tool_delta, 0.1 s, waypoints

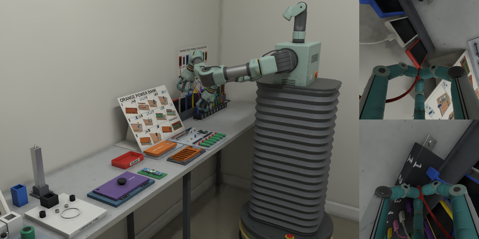R 149 629 2290, -35 91 23, -76 -42 49, 9, tips 0 -8 133, 14 5 134, -13 6 133. L 17 460 2131, -34 91 23, 76 41 -51, 7, tips 0 9 131, 11 -5 133, -12 -6 133. Base. Camera 679, 0 29 96, 100 0 0

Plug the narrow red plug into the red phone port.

R501490513501500500501t500515486i473487476m526487478 L500499502500500500499t500485488i477512477m524513478 B500500500
